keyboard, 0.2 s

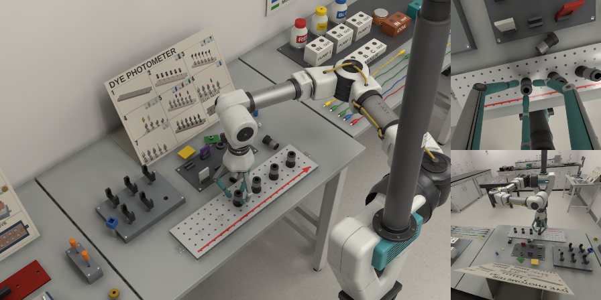R 32 1350 1030, 0 100 0, 100 0 0, 34, tips 0 -24 200, 20 12 200, -20 12 200. Base. Camera 1406, 0 75 67, 100 0 0

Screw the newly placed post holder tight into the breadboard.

-
